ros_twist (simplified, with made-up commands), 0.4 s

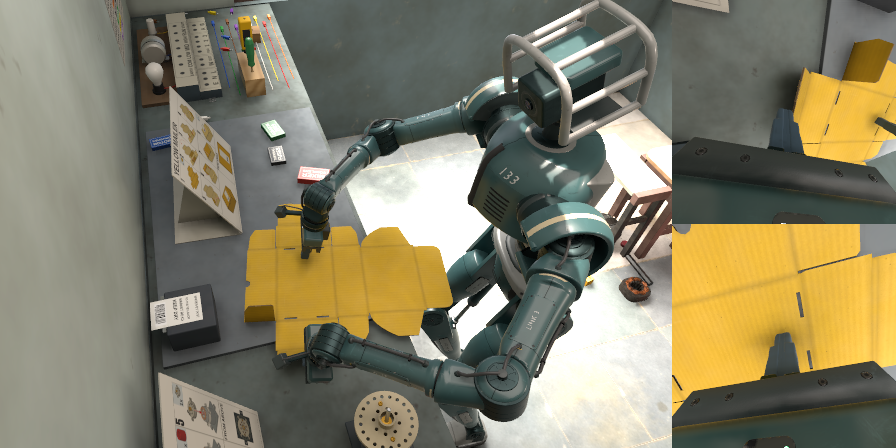R 540 -61 28, 19 0 -98, 0 -100 0, 0. L 544 278 77, 21 -33 -92, -1 -94 34, 0. Base. Camera 545 846 1148, -6 -67 -74, -100 7 2

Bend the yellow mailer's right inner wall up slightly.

right_twist: {linear: {x: 0.000, y: 0.000, z: 0.000}, angular: {x: 0.00, y: 0.00, z: 0.00}}
right_gripper: {position: 0.000}
left_twist: {linear: {x: -0.001, y: -0.066, z: 0.021}, angular: {x: -0.10, y: 0.00, z: 0.01}}
left_gripper: {position: 0.000}
cmd_vel: {linear: {x: 0.000, y: 0.000}, angular: {z: 0.000}}
